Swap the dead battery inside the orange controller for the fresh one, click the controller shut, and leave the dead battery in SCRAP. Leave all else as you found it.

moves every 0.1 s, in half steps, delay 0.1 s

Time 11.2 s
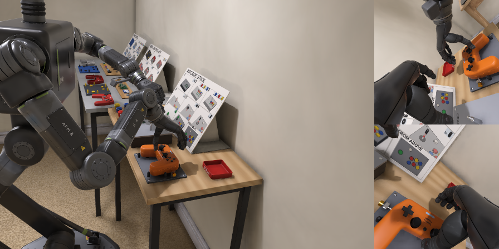C523 R486632503500600500593500537078t515500624i521593625m504593625r488594622l473594608e439612425 L471611546544589491445535576057t515502624i515404626m506456574r490460566l478461560e383562622

R498534498
hold
hold
Rt500503500i500497500m500498500r500499500l500498501 L500498498
Rt500509500i500492500m500493500r500493500l500493502
Rt500513500i500487500m500488500r500488500l500488501
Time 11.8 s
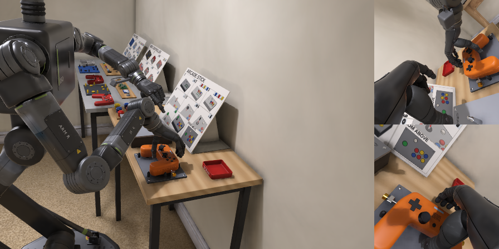C523 R485638503500600500593500537077t515501624i521593625m504593625r488594622l473593608e435614423 L471611546544589491445535576057t515502624i515404626m506456574r490460566l478461560e383562622

Rt500513500i500487500m500488500r500488500l500488500
Rt500505500i500494500l500497500
Rt500507500i500496500m500500499r500496500l499500500
Rt501524496i500488499m500496499
Rt503539490i499480497m500492498r500495499l500499500
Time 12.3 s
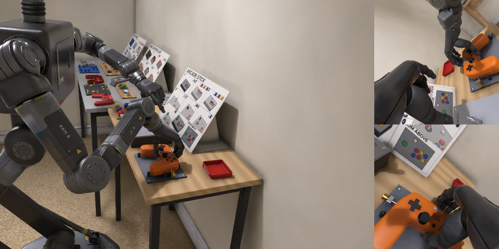C523 R485638503500600500593500537055t515512624i521581625m504582625r488581622l472581609e435614423 L471611546544589491445535576057t515502624i515404626m506456574r490460566l478461560e383562622

Rt503541488i499479496m500490498
Rt504542487i499475495m500486498r500494499l500498500
Ri500474495l500496500
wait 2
Rt503539488i499477495m501488497
R502496498t503536490i499478496m500489497
R502488498500500500500t503534491i499479497m500489498r501495500
R502480498500498500500i499480497m500490498
